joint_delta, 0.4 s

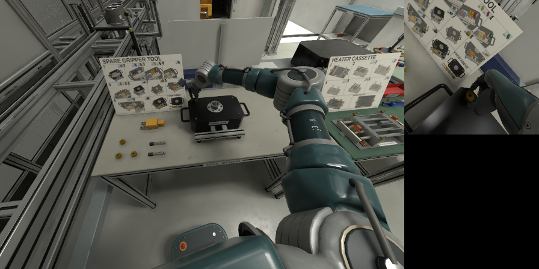R joints 92 36 -104 70 77 -44 33, 724 -156 954, 1 2 -100, 98 19 1, 9, tips 8 30 123, 16 63 125, 6 45 69, -10 41 62, -21 40 55. Torso joints 708. Base. Head -17 52. Camera 127 -25 1422, 59 -18 -79, -29 -96 0

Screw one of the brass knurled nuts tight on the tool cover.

R500498499499499497503508t507494501i499505500m500500499r500500500l500500499 B500500500
